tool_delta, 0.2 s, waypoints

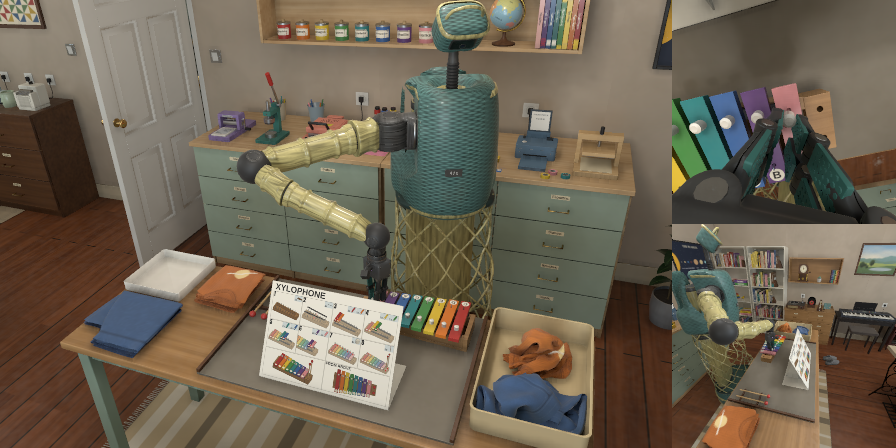R 85 1137 1566, 0 100 0, -61 0 79, 14. Base. Camera 1266, -2 48 88, 100 5 0

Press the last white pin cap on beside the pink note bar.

R501502501500500500486 B500499500
